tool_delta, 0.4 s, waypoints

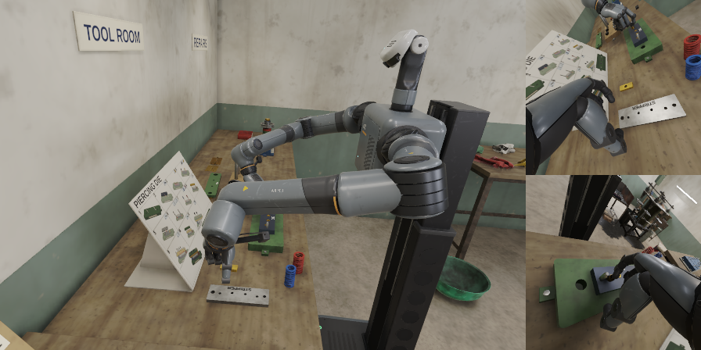R 25 574 1070, -1 100 1, 68 1 -74, 32, tips 17 12 112, 27 77 109, 6 44 75, -13 40 66. L -69 523 623, 1 100 -3, 28 -3 -96, 35, tips 17 -12 112, 27 -82 113, 6 -44 75, -13 -40 67. Base. Camera 633, 2 38 92, 100 -6 0

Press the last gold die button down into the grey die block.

R500498513502501500505t500500500i501510508m500500500r500500499 L498498501500500501501t500501501i500500500m500500500r500500500 B500500500
